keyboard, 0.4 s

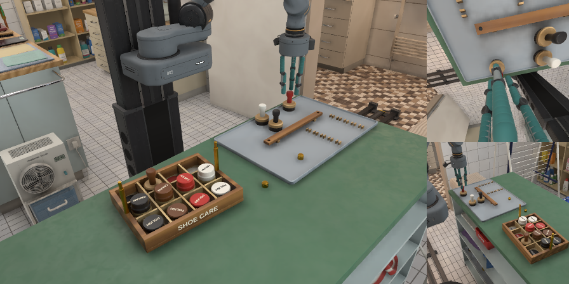R 260 512 1169, 0 100 0, -30 0 -95, 38. Base. Camera 602, -3 53 85, 100 5 0

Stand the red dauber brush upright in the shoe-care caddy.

> f15 x16
